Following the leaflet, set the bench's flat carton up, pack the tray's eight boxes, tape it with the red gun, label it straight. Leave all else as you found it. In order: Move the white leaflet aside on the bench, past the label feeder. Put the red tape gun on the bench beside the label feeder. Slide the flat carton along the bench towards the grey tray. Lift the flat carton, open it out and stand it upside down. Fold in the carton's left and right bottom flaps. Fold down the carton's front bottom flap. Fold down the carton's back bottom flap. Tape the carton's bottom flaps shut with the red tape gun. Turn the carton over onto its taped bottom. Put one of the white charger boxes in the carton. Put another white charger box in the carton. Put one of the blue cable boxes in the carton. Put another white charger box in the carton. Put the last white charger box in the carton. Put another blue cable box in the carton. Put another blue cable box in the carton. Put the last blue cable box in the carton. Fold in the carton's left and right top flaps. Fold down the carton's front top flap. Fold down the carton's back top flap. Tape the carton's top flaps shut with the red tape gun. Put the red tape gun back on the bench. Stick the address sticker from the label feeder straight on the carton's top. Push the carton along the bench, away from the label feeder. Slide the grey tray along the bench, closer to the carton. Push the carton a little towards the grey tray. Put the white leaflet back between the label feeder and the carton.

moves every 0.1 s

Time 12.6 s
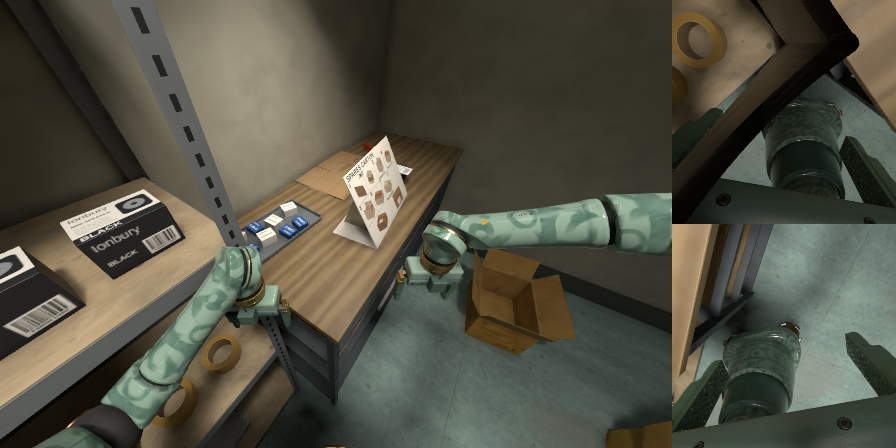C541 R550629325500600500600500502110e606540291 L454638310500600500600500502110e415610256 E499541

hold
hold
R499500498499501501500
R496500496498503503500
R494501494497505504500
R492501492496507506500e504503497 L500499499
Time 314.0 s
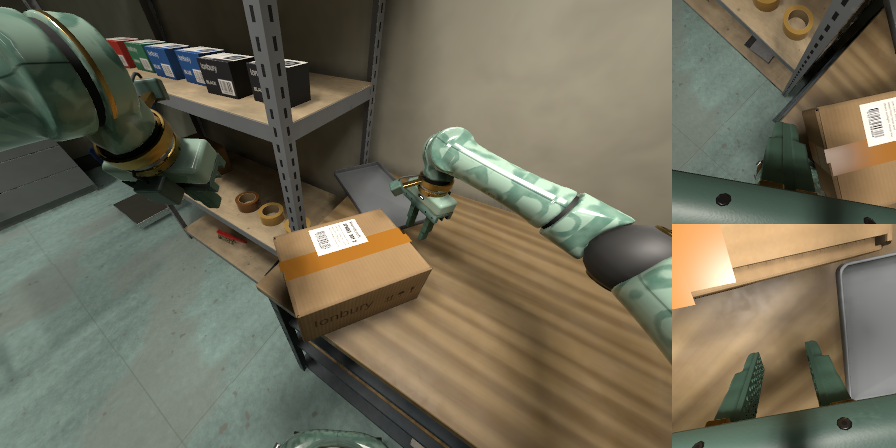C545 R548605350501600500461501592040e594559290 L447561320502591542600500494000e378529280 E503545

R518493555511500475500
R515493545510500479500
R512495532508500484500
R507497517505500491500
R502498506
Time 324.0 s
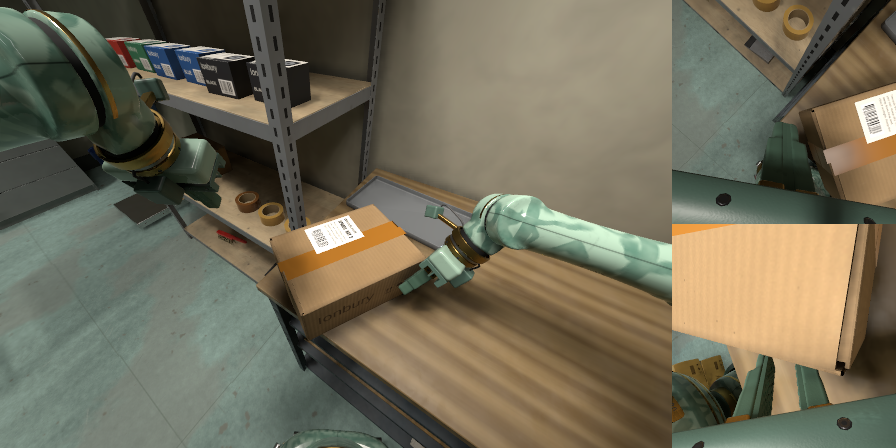C545 R533605308447584496562543566019e621558266 L447561320502591542600500494000e378530280 E503545

R501500519
R501500519
R501499520
R501499520
R501500519
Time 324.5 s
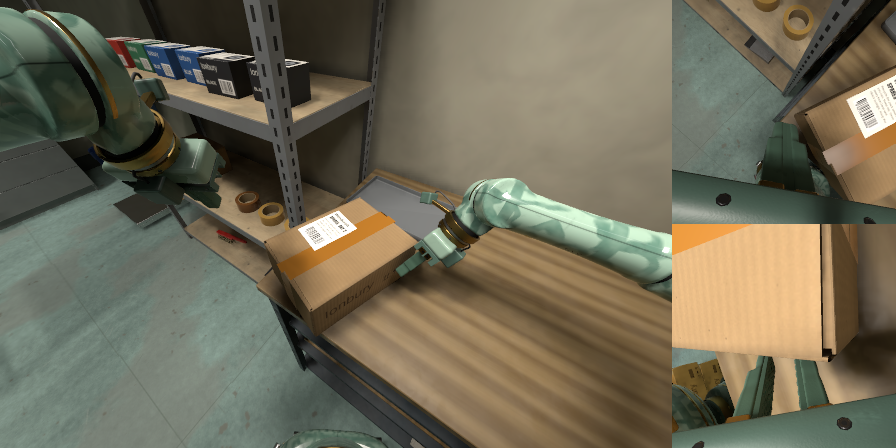C545 R533605318447584496562543566019e617558271 L447561320502591542600500494000e378530280 E503545

R501500519
R501500519
R501499520
R500499520
R500500519
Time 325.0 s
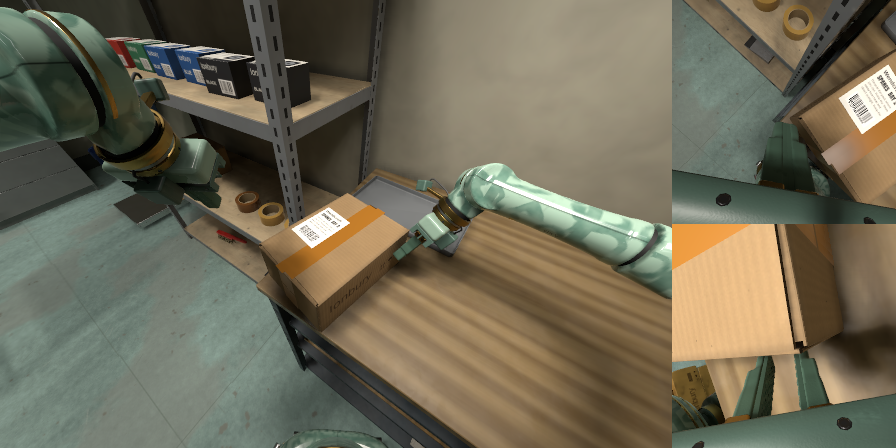C545 R533605329447584496562543566019e613559276 L447561320502591542600500494000e378530280 E503545

R501500515
R501499510
R500499505
hold
hold
hold
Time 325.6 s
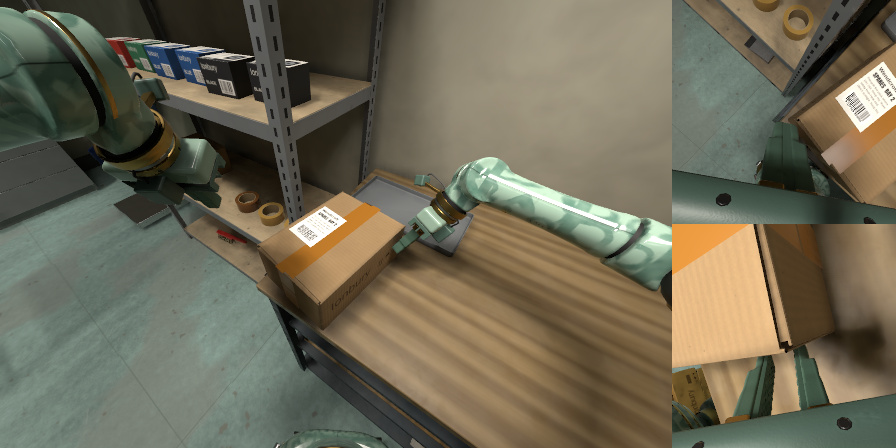C545 R534605333447584496562542566019e610559279 L447561320502591542600500494000e378530280 E503545

R505496495500501500516
R512491489500500499500
R524486483501499498500
R537484480502497498500
R551484481504495496500
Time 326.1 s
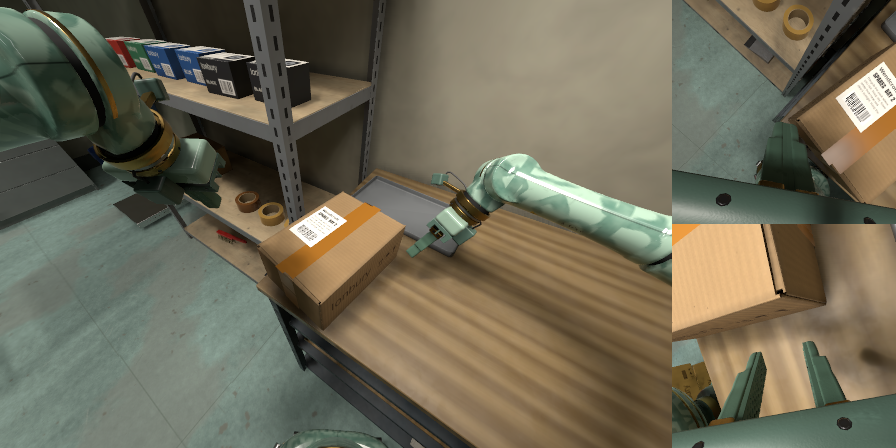C545 R543600327448586497562540567035e618555271 L447561320502591542600500494000e378530279 E503545

R562486484506493493500
R567487485506492492500
R568487485506492492500
R568488485506492491500
R568488485506492491500
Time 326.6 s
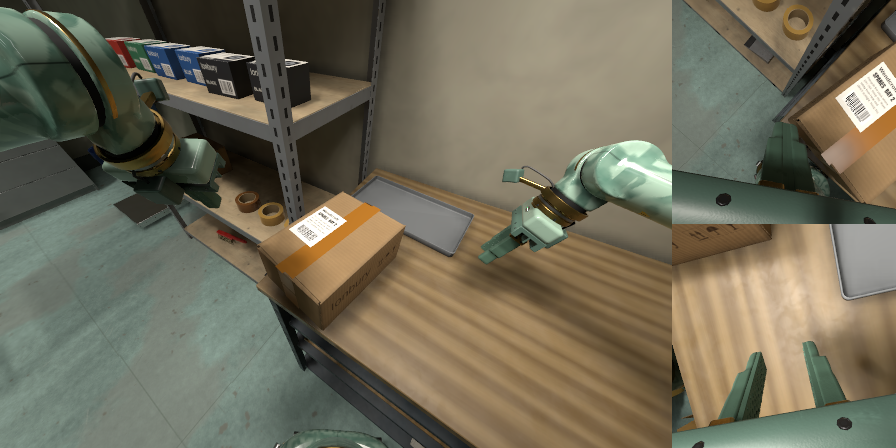C545 R577594319460592502557523579035e631548252 L447561320502591542600500494000e378530280 E503545

R568487486506492491500
R568487486506492491500
R568487486506492492500
R568487485506491492500
R568488483506490490500
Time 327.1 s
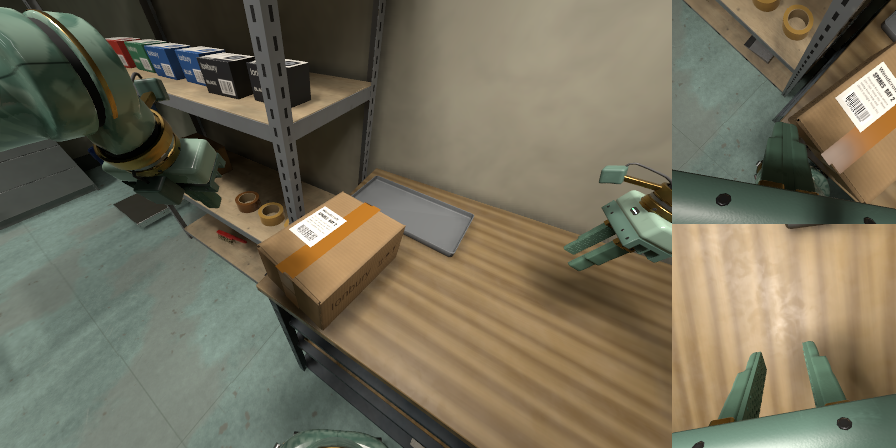C545 R613587312473596509547505588035e636542235 L447561320502591542600500494000e378530280 E503545

R567488480504489489500
R565488474501487488500
R565488469499484487500
R563490463496481485500
R559491459493480484500
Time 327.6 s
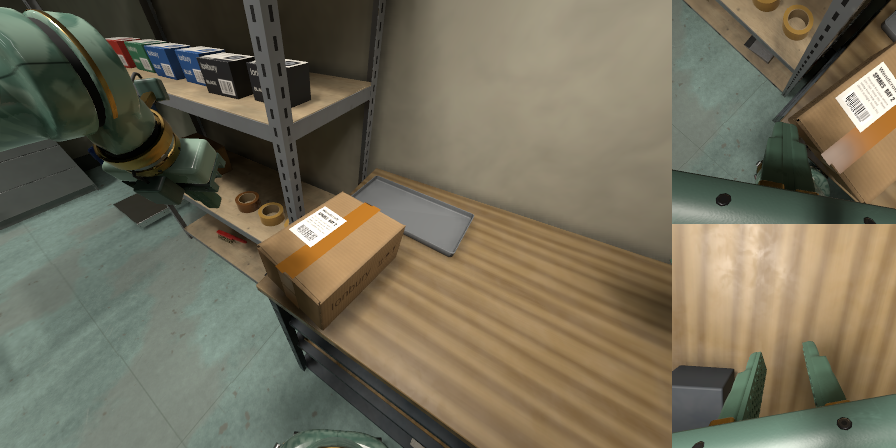C545 R644582300489599508526495597035e637538224 L447561320502591542600500494000e378530280 E503545

R555491455490478483500
R552491452488477482500e500497478
R548492451487476481500
R546493452487476481500
R545492452486476481500
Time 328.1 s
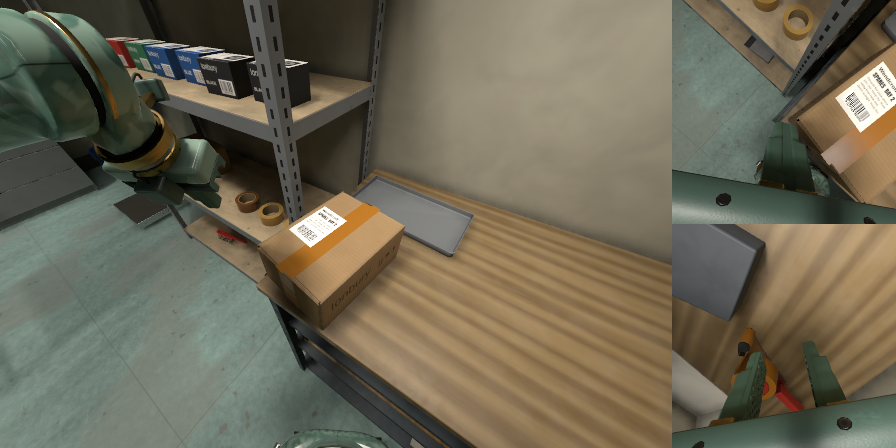C545 R674578274525596491481514597035e636536211 L447561320502591542600500494000e378530280 E503545

R544491453486477482500
R544491454486477482500
R542492456487477482500e489504464
R534493464490481485500
R524495474493486489500
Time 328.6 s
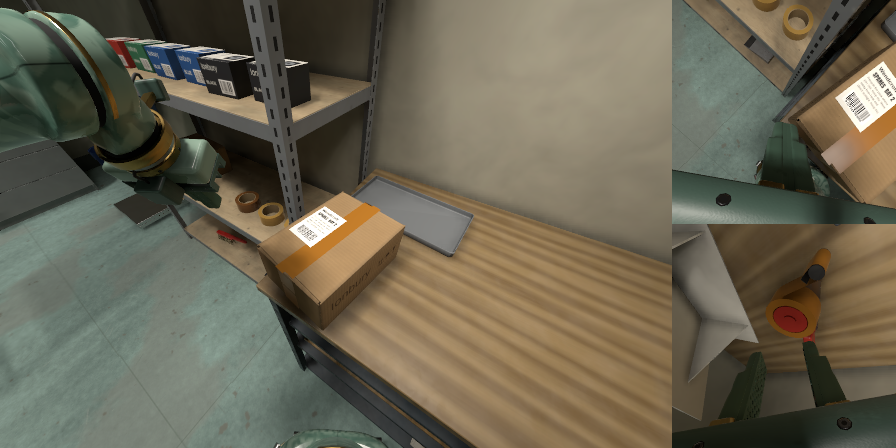C545 R696574252558581488455544578035e631536194 L447561320502591542600500494000e378530280 E503545

R513497486496493494500
hold
hold
R500500500500500499500
hold
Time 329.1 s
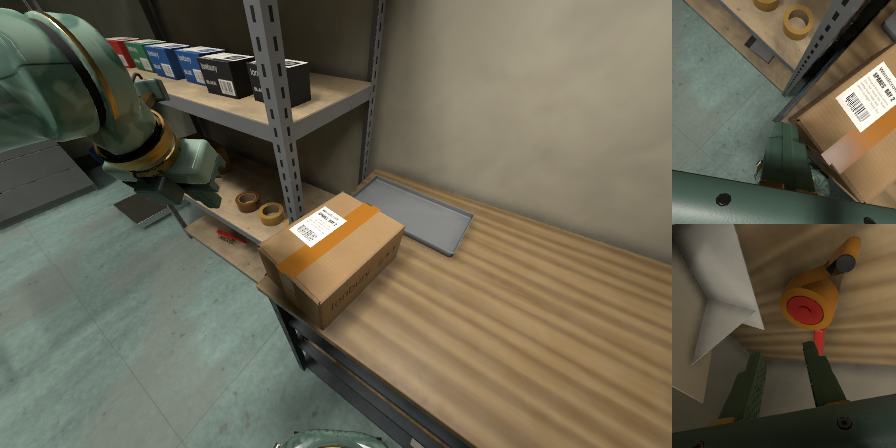C545 R699573249563577489453549573035e629536191 L447561320502591542600500494000e378530280 E503545

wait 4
R501500500
hold
hold
hold
R499497499e500493500 L500498499
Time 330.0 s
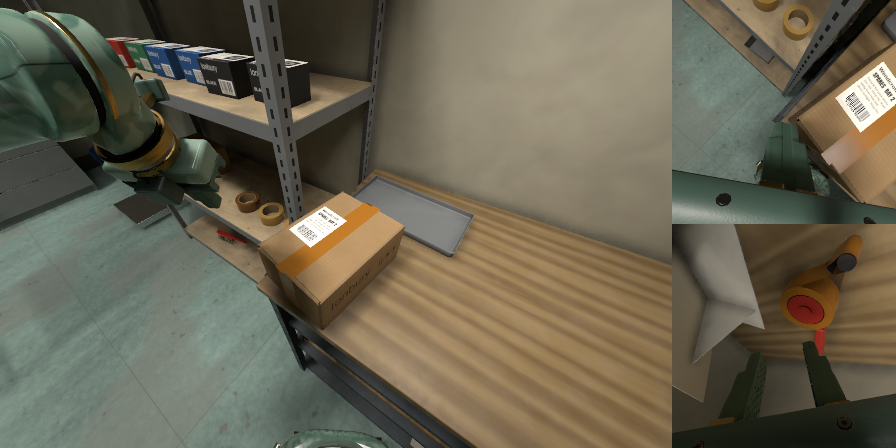C545 R700573249563576489453550573035e630536191 L447561320502591542600500494000e378530280 E503545

R500491499e499475499 L500492499e499488496
R500484499e498459499 L500484499e499477493
R500477499e498451501 L499478498e499471492
R500472500e498451502 L500473499e500469492
R500471500e498454502 L500472500501500500500e501469493
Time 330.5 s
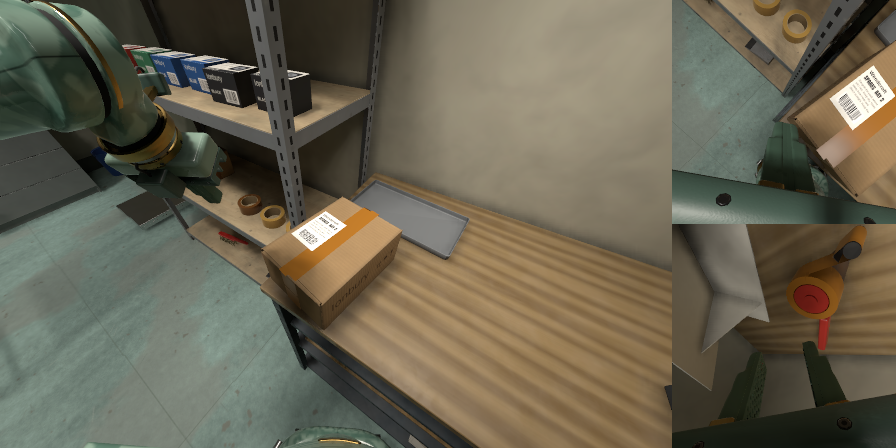C545 R700572251563577489453550573035e629524194 L447560323502591542600500494000e379525279 E503545

R500474500e498460501 L500475500e501472493
R500478500e499466501 L500478499e500475494
R500478500500499500500e499467501 L500478500e501475495
R500477501e499466502 L500478500e501475495
R500476501e498465503 L499477500e501475495
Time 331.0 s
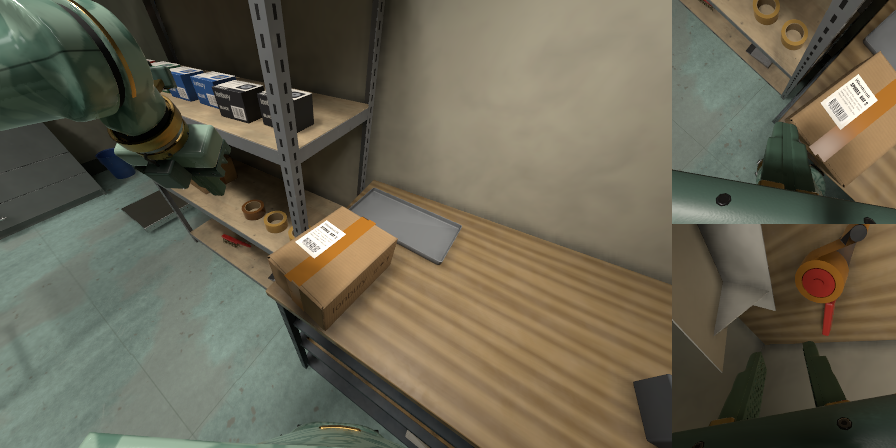C545 R700571255563577489453549573035e629515199 L448559326502590543600500494000e379522280 E503545

R499478501e499468503 L500479500e501477496
R499480500e499468504 L500480500e501477496
R500482500e499467505 L500483500499500500500e500477496
R500487501e499471507 L500488500e500482497
Re498481506 Le500491499
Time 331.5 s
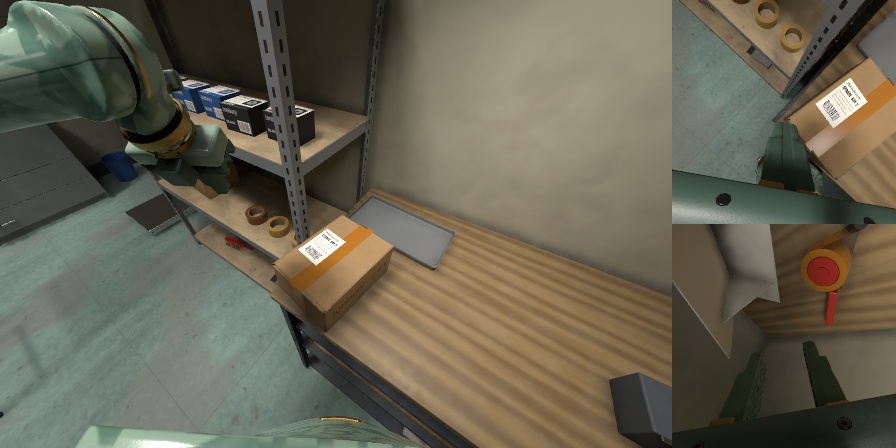C545 R700573258563577489453549573035e628511205 L448561330502591542600500495000e380523282 E503545

hold
hold
hold
hold
L499499500 B500499500
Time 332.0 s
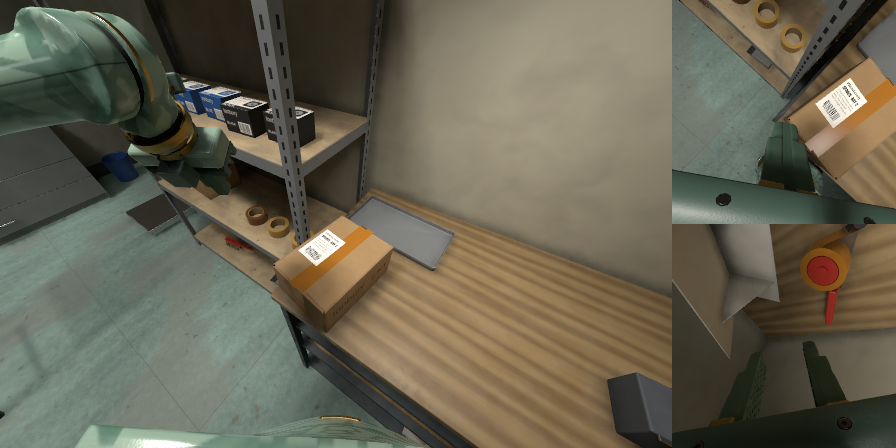C545 R700573258563577489453549573035e628509206 L448562330502591542600500494000e380523281 E503545

B498495497
B494488492
B491480487
L504498497 B488474483
B485469481
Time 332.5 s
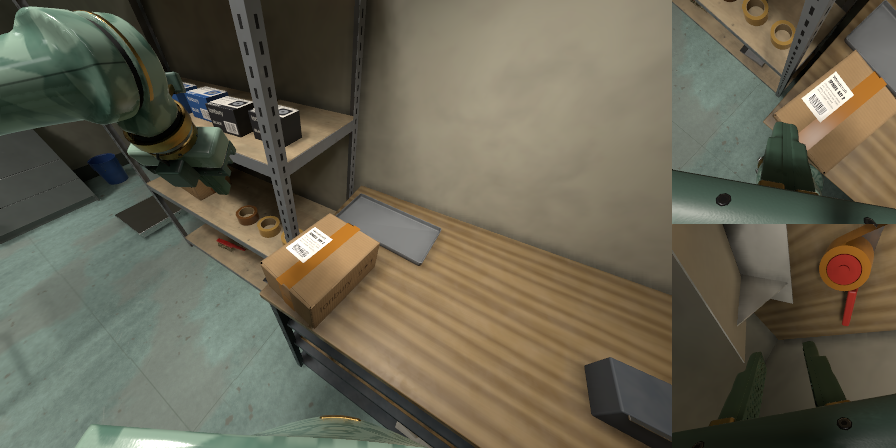C545 R700573258563577489453549573035e628509205 L448562330502591542600500494000e380523281 E503545

B484467479
B484467479
B485470481
B488474484
B491481487
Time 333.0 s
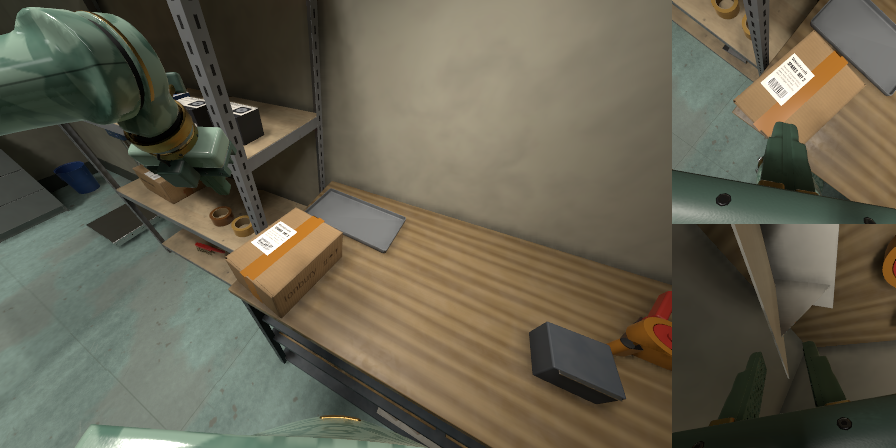C545 R700574258563577489453549573035e627510206 L448562330502591542600501495000e379523282 E503545

B495488492
hold
hold
hold
hold
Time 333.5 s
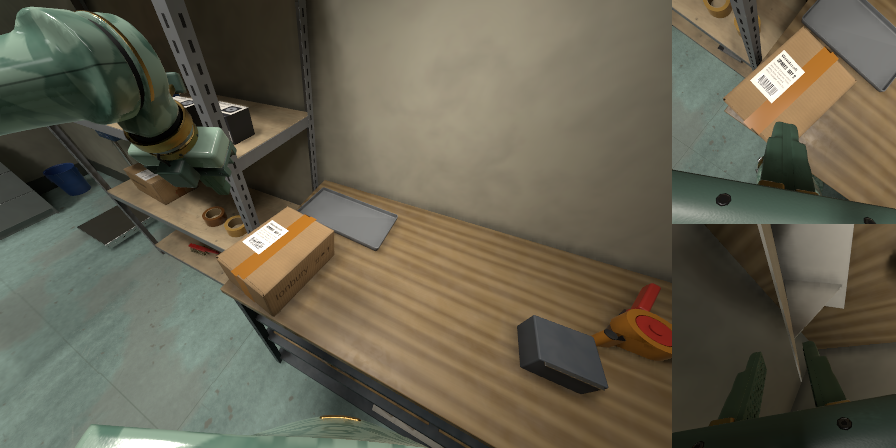C545 R700573258563577489453549573035e628509205 L448562330502591542600500494000e380523281 E503545

hold
hold
hold
R507509499
R515520497
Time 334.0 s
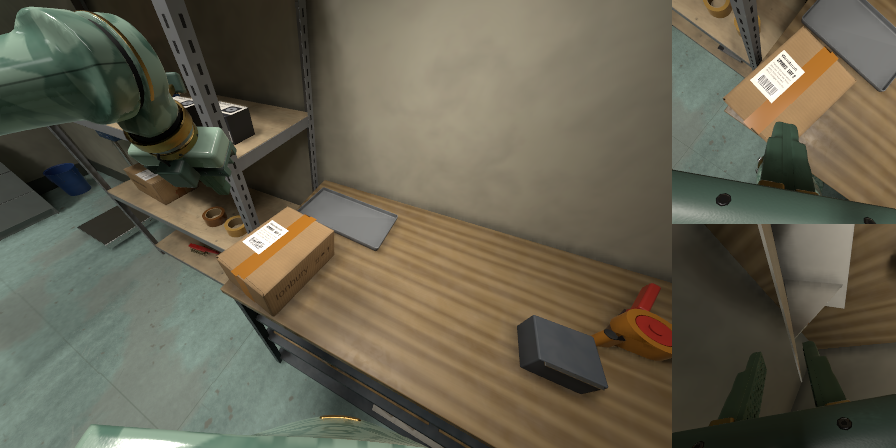C545 R701574258563577489453549573035e629510206 L448562330502591542600500495000e380523281 E503545

R522529496500501500500
R525533496
R524531496
R521525496
R517521496
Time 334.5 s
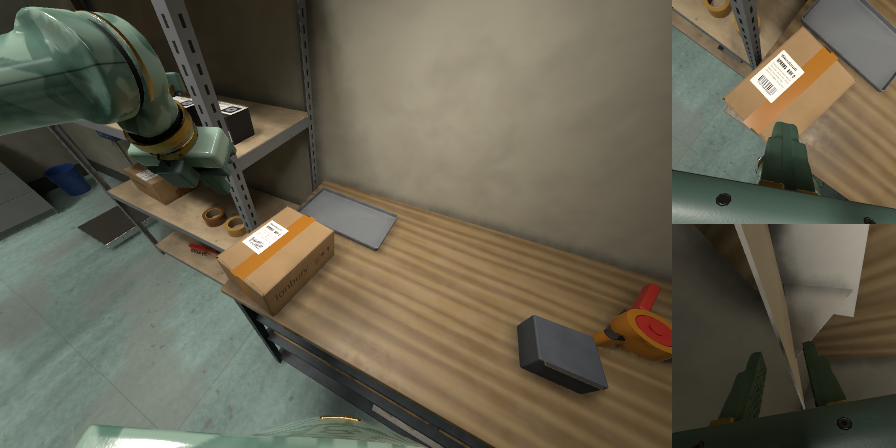C545 R713590256563577488454549574035e633521212 L448562330502591542600500494000e380523281 E503545

R515518496
R512514497
R508510498
R504504499
hold
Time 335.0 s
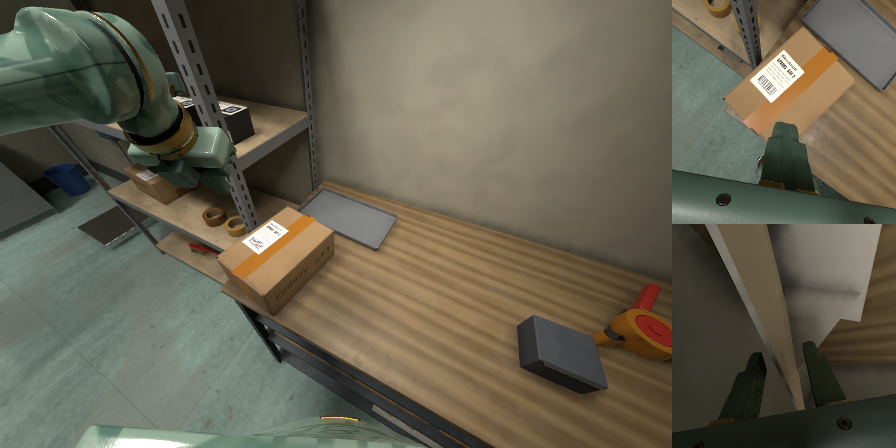C545 R719597255563577488454549573035e635526216 L448562330502591542600500494000e380523281 E503545

hold
hold
R500500499500500500464
hold
R501499499
hold
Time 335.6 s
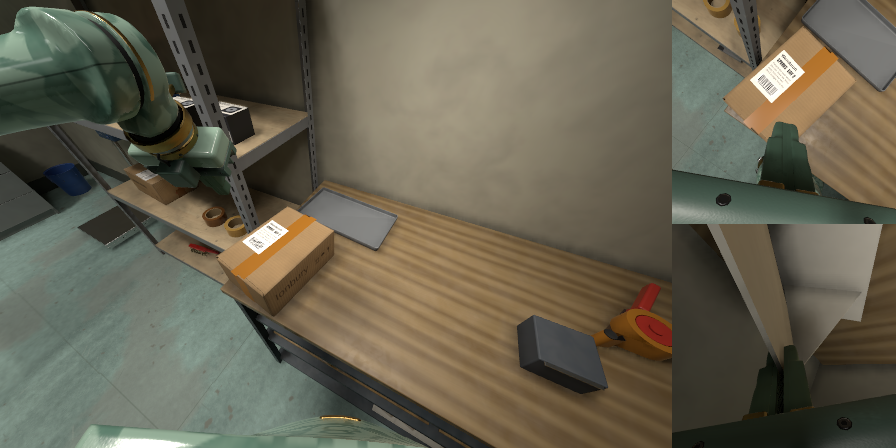C545 R719597255563577488454549574002e635526216 L448562330502591542600500494000e380523282 E503545

hold
hold
R499498499
R499495499
R500489499
R500482500
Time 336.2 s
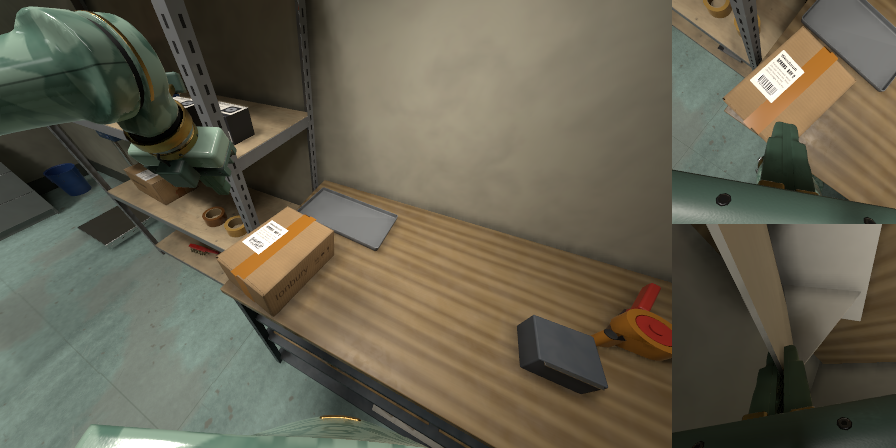C545 R719595255562577488453549574003e635525215 L448562330502591542600500494000e380523281 E503545

R500473500
R499464500
R499458500
R499457500
R500462500
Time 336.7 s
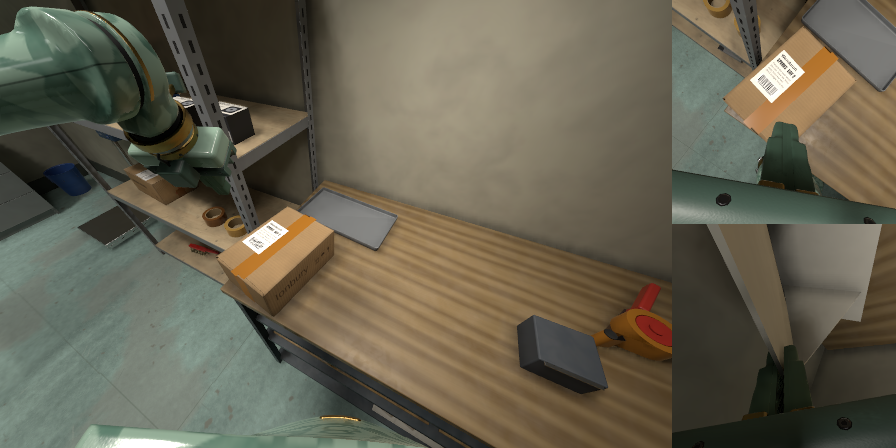C545 R718575255562578488453549574003e633520212 L448562330502591542600500495000e380523281 E503545

R501470499e498496495
R500482500
R500491500
hold
R500499499499500499500
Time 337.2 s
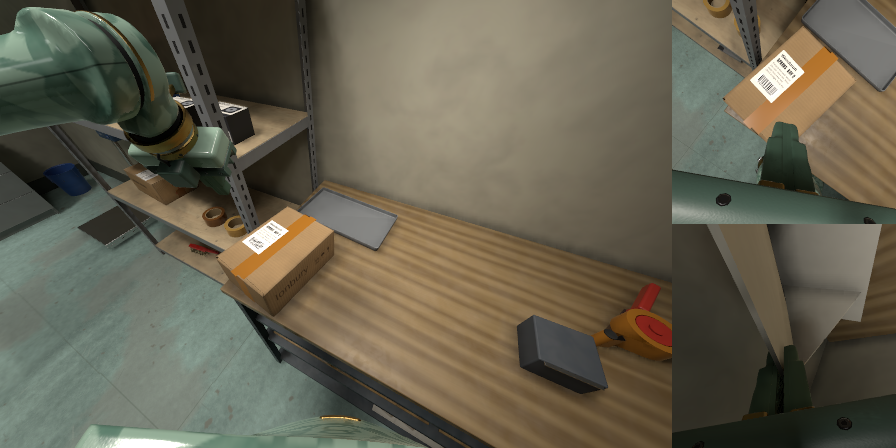C545 R719569255563577489453549574003e632518211 L448562330502591542600500494000e380523281 E503545

hold
hold
R494498497499505500500
R487498495499509499500
R482498492500512499500
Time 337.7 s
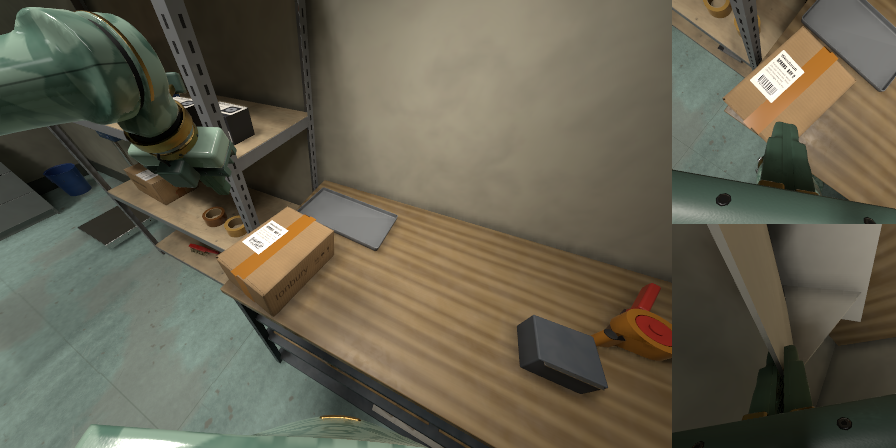C545 R715569254562576482460550577003e632517211 L448562330502591542600500495000e379523281 E503545

R479498490500515499500
R477499489500517500500
R477499490500516499500
R477499490500516499500
R476499489499516500500
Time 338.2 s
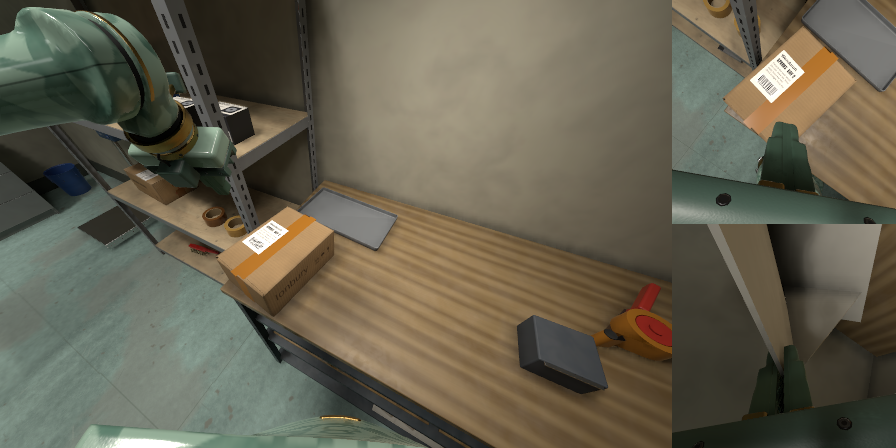C545 R704569248554577465486550586003e630511211 L448562330502591542600500495000e380523281 E503545

R476499489499517500500
R476499490500517499500
R476499490500517499500
R476499490500516500500
R476498490500516500500
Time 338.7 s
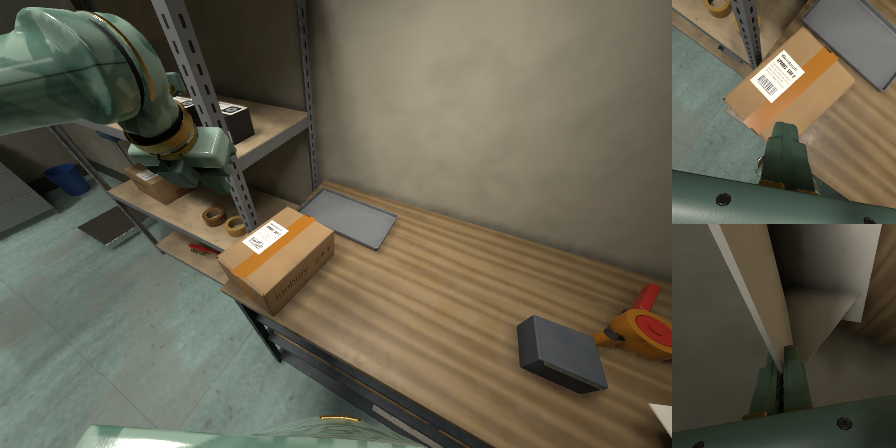C545 R691569242540577450512550586003e628505214 L448562330502591542600500495000e380523281 E503545

R475499490500516500500
R475499490499517500500
R475499490499517500500
R476499491499516500500
R476499491500516500500
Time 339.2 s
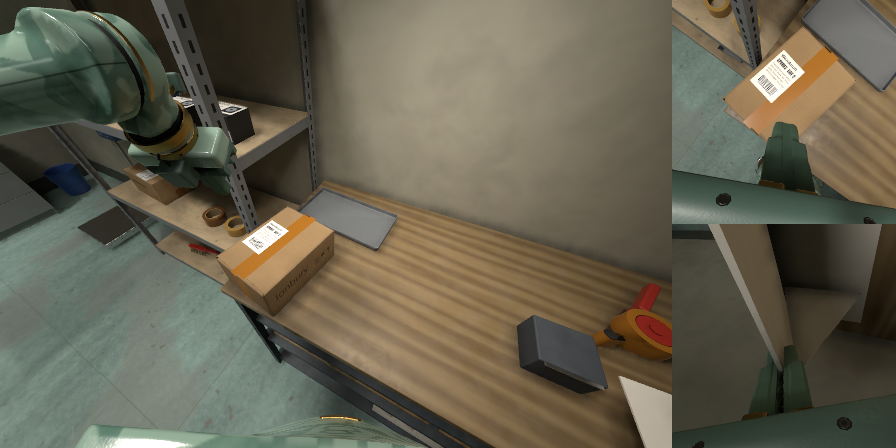C545 R679569238523577440538550578003e624498218 L448562330502591542600500495000e380523281 E503545

R480499492500513500500
R486499494499510500500
R492499497499505500500
R497499499
hold
